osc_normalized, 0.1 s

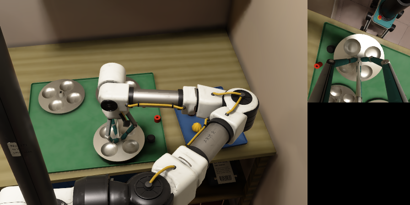R 457 -130 58, 0 0 -100, 10 99 0, 15, tips 0 -13 199, 12 7 199, -13 8 199. Base. Camera -328 -182 1164, 64 -6 -76, -8 -100 1

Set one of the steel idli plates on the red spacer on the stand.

[0.000, 0.000, -0.006, 0.000, 0.000, 0.000, 1.00, 0.000, -0.049, 0.021, 0.061, 0.033, 0.031, -0.067, 0.033, 0.031, 0.000, 0.000, 0.000]
